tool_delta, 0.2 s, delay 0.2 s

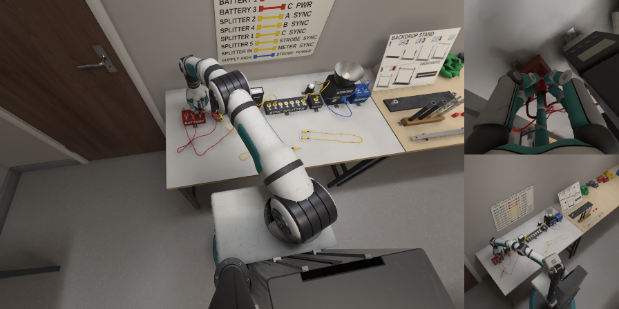R -175 821 686, 4 99 -12, 16 -12 -98, 25, tips 0 -20 147, 19 -6 147, 12 17 147, -13 17 147, -18 -6 146. Base. Camera 1659, 0 90 44, 100 0 0

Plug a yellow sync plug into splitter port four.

R500504476500500500504t500497500i503499500m501501500r500503500l496498500 B500500500
